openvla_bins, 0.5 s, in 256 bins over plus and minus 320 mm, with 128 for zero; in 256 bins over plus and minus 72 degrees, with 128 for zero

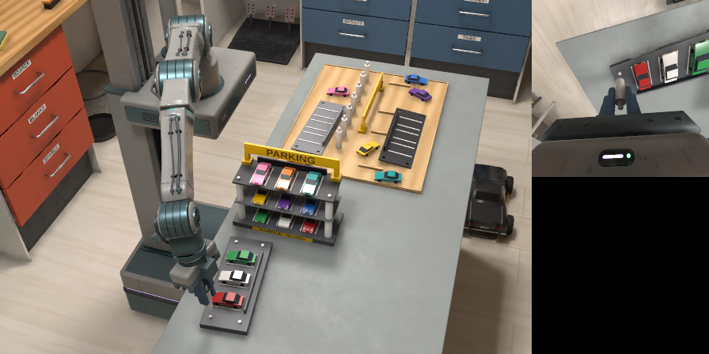R -128 256 1386, 19 77 60, 46 -62 64, 17. Base. Camera 2041, -4 -74 -67

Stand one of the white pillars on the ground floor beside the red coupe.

128 131 131 128 128 128 0 128 128 128
